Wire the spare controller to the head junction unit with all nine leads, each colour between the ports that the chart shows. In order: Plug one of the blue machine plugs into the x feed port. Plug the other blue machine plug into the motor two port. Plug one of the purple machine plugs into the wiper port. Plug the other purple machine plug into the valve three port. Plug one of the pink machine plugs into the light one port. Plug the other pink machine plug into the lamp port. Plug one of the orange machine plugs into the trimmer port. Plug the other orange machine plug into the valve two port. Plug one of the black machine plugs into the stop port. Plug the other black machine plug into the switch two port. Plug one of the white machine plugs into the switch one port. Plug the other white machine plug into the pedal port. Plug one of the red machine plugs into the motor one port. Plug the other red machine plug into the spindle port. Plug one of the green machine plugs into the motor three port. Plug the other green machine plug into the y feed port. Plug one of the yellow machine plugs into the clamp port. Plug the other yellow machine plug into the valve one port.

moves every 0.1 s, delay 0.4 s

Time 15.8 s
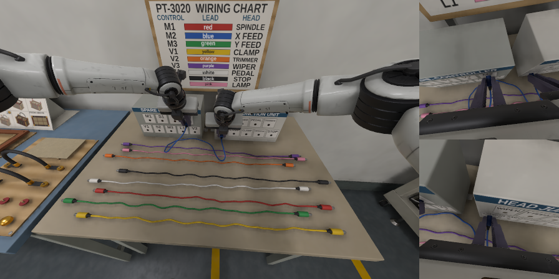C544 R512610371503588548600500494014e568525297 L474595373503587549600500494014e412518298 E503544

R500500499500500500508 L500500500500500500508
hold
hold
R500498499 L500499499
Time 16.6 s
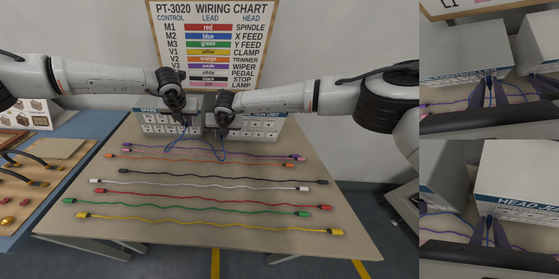C544 R512610371503588548600500494022e568525297 L474596373503587549600500494022e412518298 E503544

R517494479500514500500 L481501483500484499500
R528499486500517500500 L472506491500482499500
R534502490499518500500 L468508497500482500500
R535501492499518500500 L467508499500481500500
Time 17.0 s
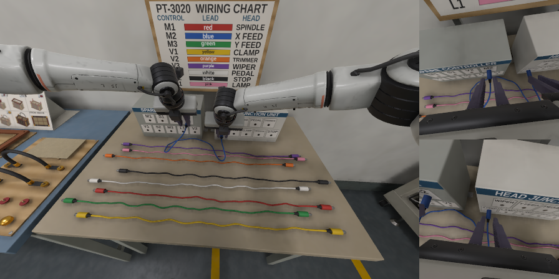C544 R513604364505587549599500489022e570520296 L472591366501586550600500499022e409515296 E503544

R536502492500518499500 L467508499500481500500
R536502493500518499504e509496496 L467508500501481499504e496501498
R536502493500518500500e510496496 L467508501501481499500
R535501494500518500500 L468507501501481500500
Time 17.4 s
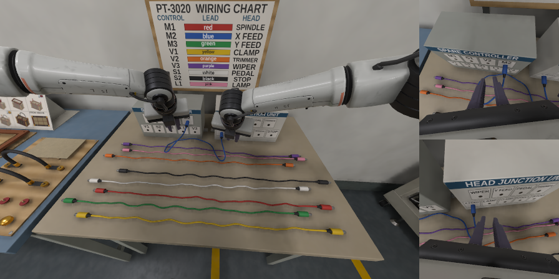C544 R525604358517587546594500465022e574517294 L460593363488586549597499526022e406514294 E503544

R536501494500518499500 L468508500500481500500
R535502494499518499500 L468508500500481499500
R536501494500518500500 L467507500501481499500
R536501493500517500500 L467507500501481500500
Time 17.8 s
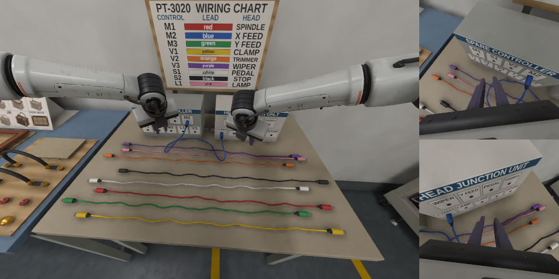C544 R541604355529587540580500440026e580515293 L446596363475586545585497553024e403515293 E503544

R536502493500517500500 L468508501500481500500
R535502494500518499500 L467508501500481500500
R535503494500518499500 L467509501501481500500
R535503494500518500500 L468509501501481499500
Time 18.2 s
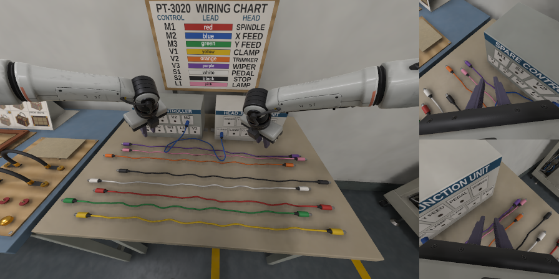C544 R557605352539587530561500421026e585516291 L432600363464586537566495575026e401517292 E503544

R536505494500518500500 L469510501501482499500
R534507495500517499500 L470512501501482500500
R529509496500515499500e509514499 L475513502501484500500
R524510498500513500500e507515500 L481513503501486500500
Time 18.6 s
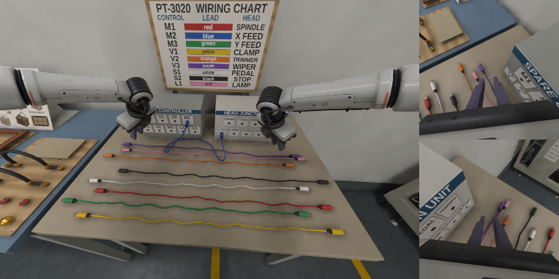C544 R572606349546587519538500408026e590517289 L417604363456586525541495591026e400521293 E503544

R516511500500510500500e502511501 L487511503500490500500
R509509501500507500500 L492509502500493500500
R504506501500504500500 L497507501501496500500
R502504500 L499504501501498500500
